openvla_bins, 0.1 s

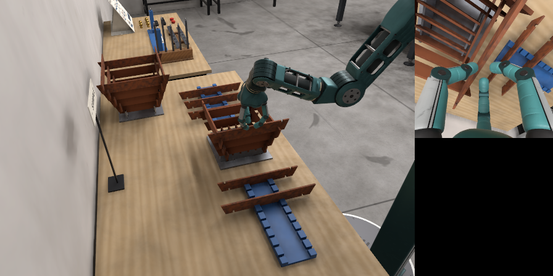R 151 -51 1082, 3 77 63, 25 61 -75, 23, tips 0 -20 152, 17 10 152, -17 10 152. Base. Camera 851, -5 -78 -62

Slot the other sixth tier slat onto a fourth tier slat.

133 140 118 126 129 127 40 128 128 128 128 128 128 128 128 128 128 128 128
